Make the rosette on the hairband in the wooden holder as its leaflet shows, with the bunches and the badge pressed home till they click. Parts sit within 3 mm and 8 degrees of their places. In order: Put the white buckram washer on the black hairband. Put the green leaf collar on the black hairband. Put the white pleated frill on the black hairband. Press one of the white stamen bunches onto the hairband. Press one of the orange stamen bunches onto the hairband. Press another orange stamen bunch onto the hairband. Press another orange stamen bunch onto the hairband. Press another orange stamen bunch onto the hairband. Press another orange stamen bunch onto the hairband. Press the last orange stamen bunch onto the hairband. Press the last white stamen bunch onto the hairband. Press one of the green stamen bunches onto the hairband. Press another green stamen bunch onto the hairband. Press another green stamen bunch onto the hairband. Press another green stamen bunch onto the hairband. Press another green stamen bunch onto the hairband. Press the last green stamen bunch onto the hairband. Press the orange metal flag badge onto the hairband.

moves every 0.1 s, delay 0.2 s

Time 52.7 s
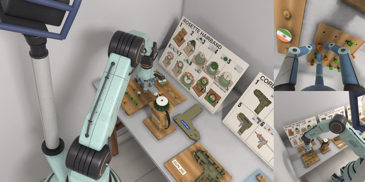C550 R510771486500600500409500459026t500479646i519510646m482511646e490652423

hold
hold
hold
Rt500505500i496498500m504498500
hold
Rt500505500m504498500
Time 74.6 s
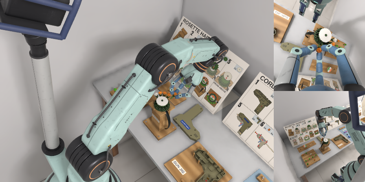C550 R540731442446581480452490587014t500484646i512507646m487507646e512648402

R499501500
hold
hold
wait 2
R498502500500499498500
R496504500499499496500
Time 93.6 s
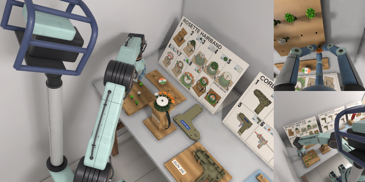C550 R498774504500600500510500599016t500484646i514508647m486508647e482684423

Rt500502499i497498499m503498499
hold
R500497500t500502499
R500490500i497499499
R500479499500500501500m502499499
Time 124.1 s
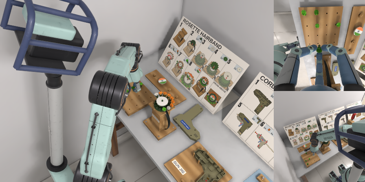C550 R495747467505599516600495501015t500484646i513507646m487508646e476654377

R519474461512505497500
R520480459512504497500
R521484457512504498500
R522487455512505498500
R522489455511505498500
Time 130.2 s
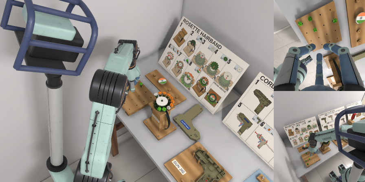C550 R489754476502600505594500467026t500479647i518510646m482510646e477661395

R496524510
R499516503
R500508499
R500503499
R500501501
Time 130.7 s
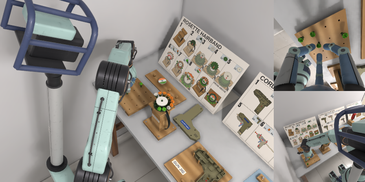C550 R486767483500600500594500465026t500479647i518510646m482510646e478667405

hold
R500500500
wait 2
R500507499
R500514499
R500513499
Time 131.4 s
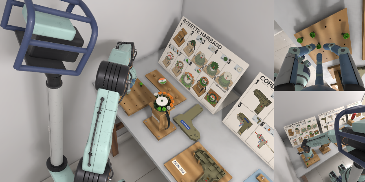C550 R486768483500600500594500465026t500479647i518510646m482510646e478667405

R500508499
R500504499
hold
hold
hold
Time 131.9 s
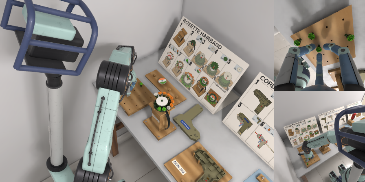C550 R486773482500600500594500465026t500479647i518510646m482510646e478668406

Rt500505500i496498500m503498500
hold
Rt500505500i496498500m503498500
Rt500501500i499499500
Rt500503499i496498499m503498499
Rt500501500i498499500m502499500
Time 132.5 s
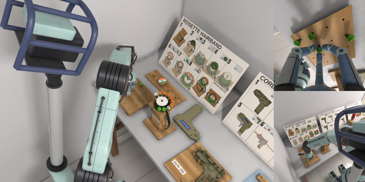C550 R486773482500600500594500465018t500484647i515508647m485509646e478668406

Rt500503499i497498499m503499499
Rm502499499
R500496500t500503499i497498499m503499499
R500489500t500503499i497498498
R501480496501501499500
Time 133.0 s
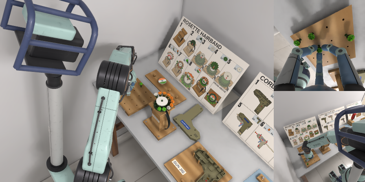C550 R486772483500600500594500465015t500485646i513508646m486508646e478668406

R504470489502502498500m502498499
R507465479504503496500
R511465470506504493500
R513467464508504492500
R514470462509504492500
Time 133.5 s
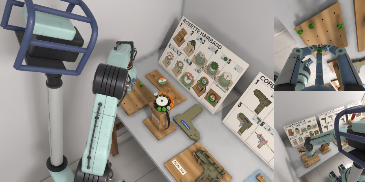C550 R489757474507600507592497461014t500486646i513508646m486508646e476659390

R515472461509505492500
R515472460509505492500
R515474459509505492500
R516475458509505492500
R517476458509505492500
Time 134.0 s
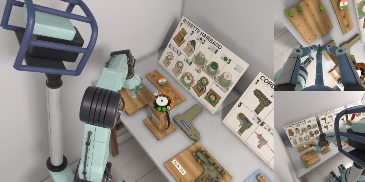C550 R498741453522595524587491452014t500486646i513508646m486508646e472651357

R517477459509505492500m503499499
R519478459509504493500
R521481459509504494500
R521490468507504495500
R520501480504502497500
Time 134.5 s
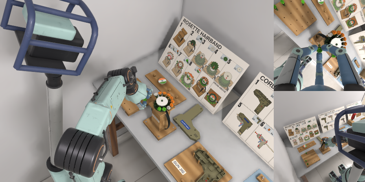C550 R508728430537585538582490443014t500486646i513508646m486508646e459655326

R516509492501501498500
R511510500
R506507503
R502504502
Ri498499500
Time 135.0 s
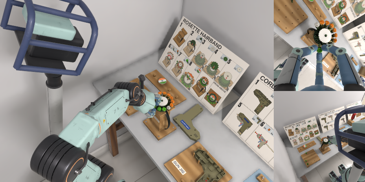C550 R516731426541582540580489441014t500486646i513508646m486508646e451655326

hold
hold
hold
hold
hold
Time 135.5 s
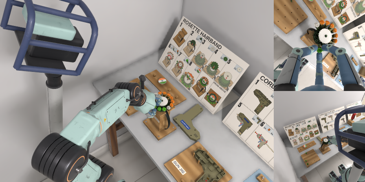C550 R516731426541582540580489441014t500486646i513508647m486508646e451655327

R499502502497503497500t500502499
R498504504494506494500
R501505505
R503506504
R502504502
hold
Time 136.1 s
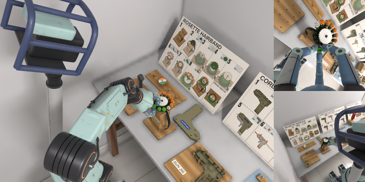C550 R516733427547582534576482437014t500486646i513508647m486508646e458654329

R500500500i497498498m504499498
hold
hold
Rm503499499
R500501501t500507497i492495496m509495496
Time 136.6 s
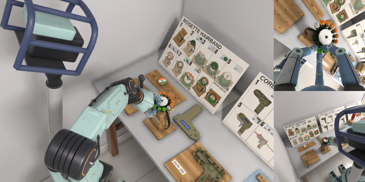C550 R516734427547582534576482437014t500486646i513508646m487508646e458654329

R501502501t500513493i483490490m517491490
R502504502t500519489i476486484m524486484
R503507503m523487484
R503507504
R503507504
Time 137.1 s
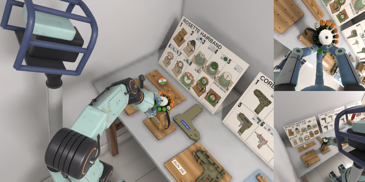C550 R517735428547581534576482437011t500488645i512507646m488507645e458653331

R503506503
R501502500m521487485
R500500499
hold
hold
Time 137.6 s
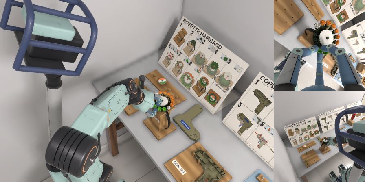C550 R517735428547581534576482437011t500488645i512507645m488507645e458653331

R500500500t500514493i483490489m517490490
Rt500505498i494496497m506496497
R499499500t500499500i501500500m499500500
R498498499t500497500i502501500m497502500
R496493497t500496500i503502500m497502500
R492488498
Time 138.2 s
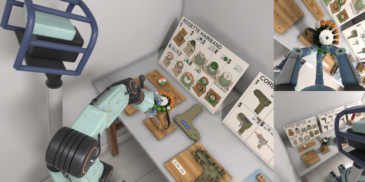C550 R516735428547582534576482437015t500486646i514508646m486508646e458654330

R488486510497498500500t500497500i502502500
R486488525494495501500t500497500i503501500m498501500
R488496537491491503500t500497501m498501501
R491503542489488504500t500497501i502501501
R494508542489487504500
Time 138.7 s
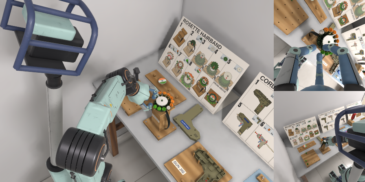C550 R510729437543585530581479445023t500481646i517510646m483510646e466653336

R495510543489487504500m499500500
R496511543490487505500t500499500i501500500
R496512543490486506500
R497513542490486506500
R497514541491486506500
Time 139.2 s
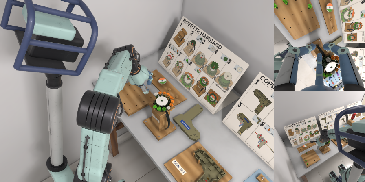C550 R507735460529594520593477472026t500479647i518511647m482510646e473652366

R497517541492486506500
R498519540492486507500
R498522538492485507500
R498525536493485507500
R498530532494485507500
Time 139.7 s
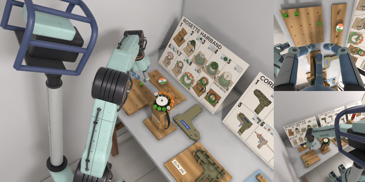C550 R505745482513599508599487501027t500479647i519511647m482510646e479661394

R498533527495487507500
R499535519496490506500
R499534511498493504500
R499525504
R500516501
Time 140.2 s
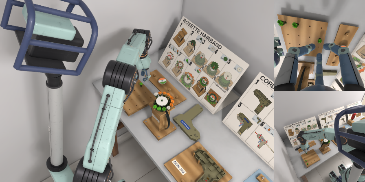C550 R504763495500600500597500524027t500479647i519511647m482510646e484675414

R500508500500500500500
R500503500
R500501500
hold
hold
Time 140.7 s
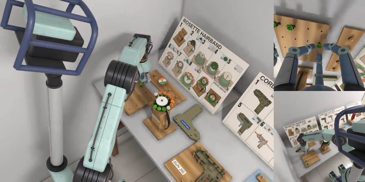C550 R504768495500600500597500524027t500479647i519511647m482510646e484677415

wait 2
R500508499
R500515499
R501514500
R501508501
R500504500
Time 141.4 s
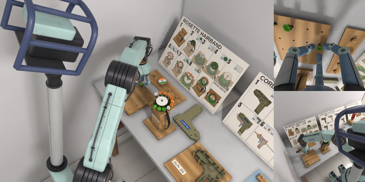C550 R504772495500600500597500524027t500479647i519511647m482510646e484678416

hold
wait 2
Rt500505500i496498500m504498500
hold
Rt500505500i496498500
Rt500501499i498499499
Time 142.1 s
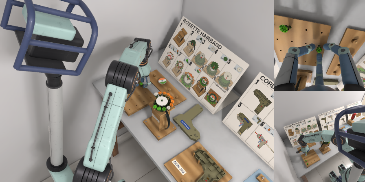C550 R504773495500600500597500524023t500481647i517510647m483510646e485678416

Rt500503499i496498499m503498499
Rt500501499i498499499m501499499
Rt500503500i497498499m503498499
Rm502499499
R500496500i498499499
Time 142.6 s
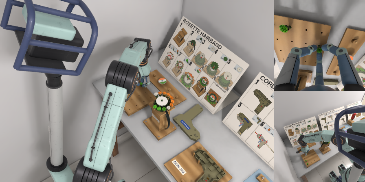C550 R504773495500600500597500524015t500485646i514508646m486508646e485678416

R500488500t500502499
R500478494501498499500
R500468485501494496500
R501465475502490493500
R501468469502487491500
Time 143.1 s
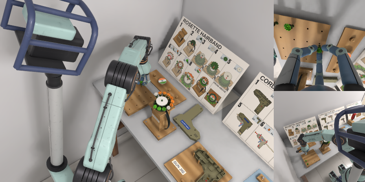C550 R504766493502600501596498527014t500485646i513508646m486508646e483673411

R501471464502485489500
R501474462501485488500
R502476461501485488500
R502476461500485488500
R501477460499486488500
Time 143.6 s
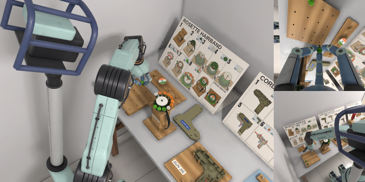C550 R505750475520598508584479550014t500485646i513508646m486508646e477658386

R501479460499487488500
R502480460498487487500
R503481460497487487500
R503481460497487487500
R503481459497487487500
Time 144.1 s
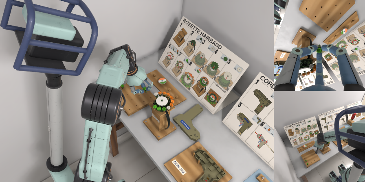C550 R507737453540590515560462570014t500485646i513508646m486508646e472651359

R505483460496489489500
R507489465497493492500
R508496475498496495500
R508504489
R506508499
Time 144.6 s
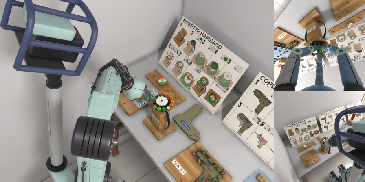C550 R510729432553582521537455582014t500485646i513508646m486508646e469653335

R503505503
R501502501
hold
hold
hold
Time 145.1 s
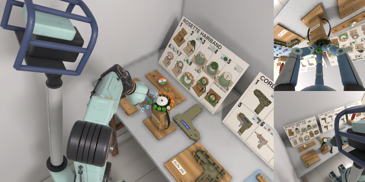C550 R512731431554582520536456582014t500485646i513508646m487508646e468653336

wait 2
R501503501
R502505502
R503507503
R504507502
R503504501
hold
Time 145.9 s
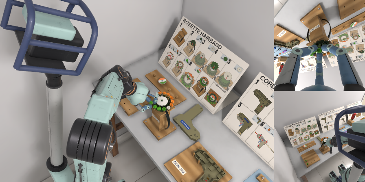C550 R513734432554582520536456582014t500485646i513508646m487508646e468652339

hold
R501501500t500504498i496497498m504499498
R502503500t500510495i489493494m512495494
R503506501t500516491i481488488m520490488
R504508502t500518490i478487485m522487486
R505508502
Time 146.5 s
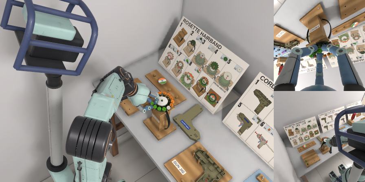C550 R514735432554582520536456582012t500487645i512507645m488508645e468652340

R505507502
R502504501t500516491m521487486
R500501500
R500500500
hold
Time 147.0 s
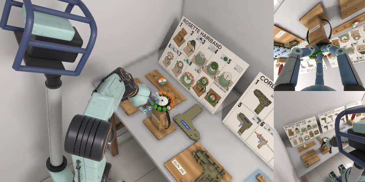C550 R514736432554581520536456582010t500488645i511507644m489508644e468652340

hold
Rt500513493i483490490m516490490
R499500500t500504498i494497497m506496497
R499499500t500499500i501500500m499500500
R498498500t500497500i503501500m498502500
R495493499t500497500i503501500m498502500
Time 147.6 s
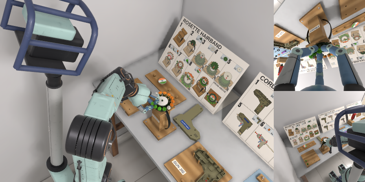C550 R514735432554582520536456582012t500487645i512507645m488508645e468652339

R491490501
R483495515500501503500t500498500i501501500m499500500
R477503530499501506500t500497501i502501501m498500501
R476510541498502509500t500496501i503502501m497501501
R477514544497503512500m497501501
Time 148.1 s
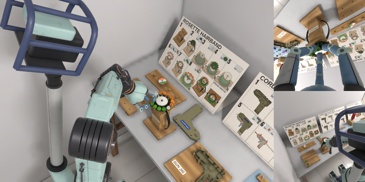C550 R508733436552583520538457582019t500483645i515509645m485510645e471652345

R478516544497504514500m497501501
R478517545497504514500t500499501
R479518546497504514500
R479520545497504514500t500499500
R480521545497504514500
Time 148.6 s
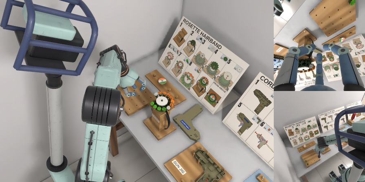C550 R495741460532594511552473581025t500479646i518510646m482510646e474654374

R481523544497504514500
R481526542497504513500
R482530539497504513500
R487531530498503510500
R491531521499502507500
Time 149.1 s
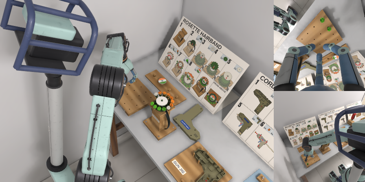C550 R483754484509600502563493578026t500479646i518510646m482511646e475665402

R495525511
R499517504
R500509500
R501504500500500500500
hold
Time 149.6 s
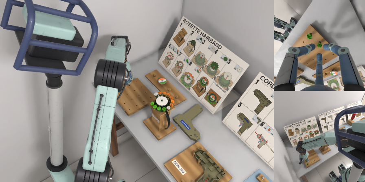C550 R479767492500600500565500576026t500479646i518510646m482511646e475671411

R500500500
hold
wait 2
R500508500
R500515500
R500514500
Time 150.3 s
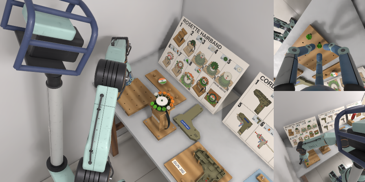C550 R480768492500600500565500576026t500479646i518510646m482511646e475671412

R500509500
hold
hold
hold
Rt500504500i497498500m504498500
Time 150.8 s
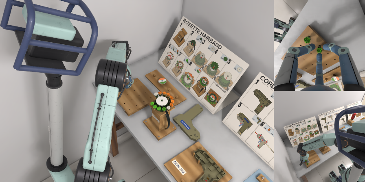C550 R480774492500600500565500576026t500479646i518510646m482511646e476673413

hold
Rt500504500i497498500m504498500
Rt500499500i499500500m501499500
Rt500502499i497498499m503498498
Rt500503500i498499500m502499500
Rt500503500i497499499m503498499
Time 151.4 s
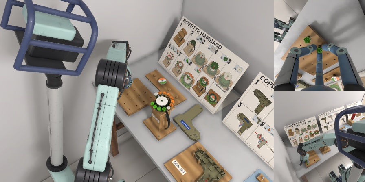C550 R480774492500600500565500576019t500482646i515509646m486508646e476673413

hold
Rt500502499i497498499m503498499
Ri498498499
R500496500
R500489500
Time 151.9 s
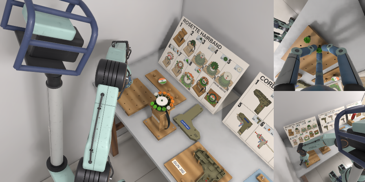C550 R480774492500600500565500576014t500484646i513508646m488507646e476673413

R502479496500501499500
R506468488500502496500
R510462478500503492500
R514462470499504488500
R516467465498505487500
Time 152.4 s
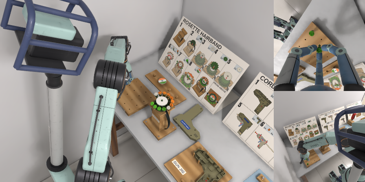C550 R482760486506600500567496574014t500484646i513507646m488507646e475666405

R518469463499506486500
R519470461499506485500
R520472459499505485500
R520474459500505485500
R520475459500505485500
